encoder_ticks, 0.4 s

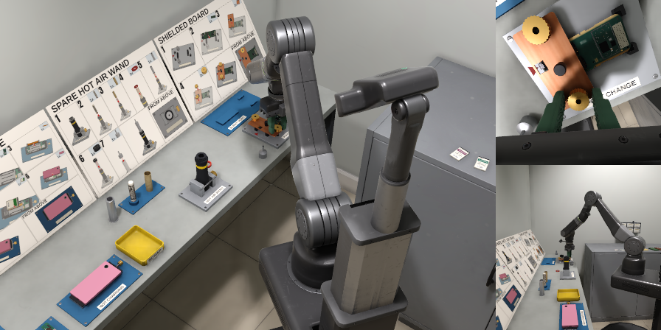R joints 2 53 76 0 51 -15, 619 -88 40, 0 0 -100, 21 -98 0, 34. Torso joints 428. Base. Camera -860 496 1385, 69 -23 -69, -31 -95 1
2075,2647,2914,2049,2632,1879,34,428,0,0,2048

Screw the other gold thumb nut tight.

2075,2647,2914,2049,2633,1875,0,428,0,0,2048
